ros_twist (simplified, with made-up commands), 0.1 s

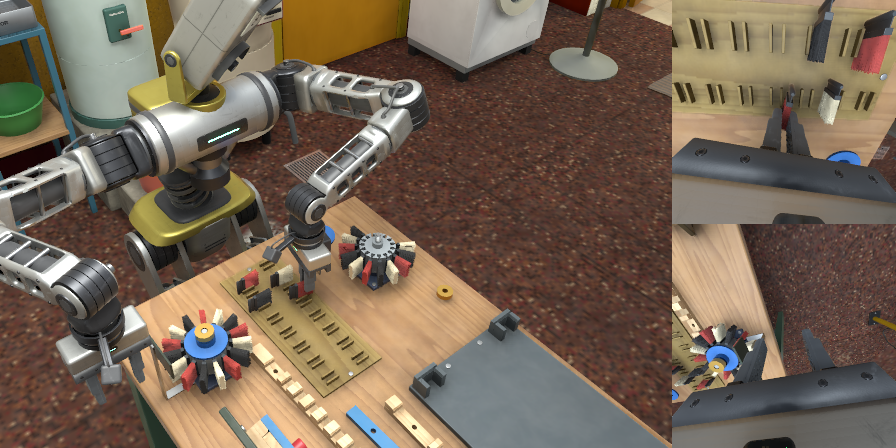R 439 -420 187, 0 0 -100, -6 -100 0, 50. L 362 6 45, 0 0 -100, -97 23 0, 8. Base. Camera 1052 -566 1010, -54 51 -67, 67 74 2

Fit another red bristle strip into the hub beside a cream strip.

right_twist: {linear: {x: 0.000, y: 0.000, z: 0.000}, angular: {x: 0.00, y: 0.00, z: 0.00}}
right_gripper: {position: 0.050}
left_twist: {linear: {x: 0.018, y: 0.058, z: 0.175}, angular: {x: 0.00, y: 0.00, z: 0.00}}
left_gripper: {position: 0.000}
cmd_vel: {linear: {x: 0.000, y: 0.000}, angular: {z: 0.00}}
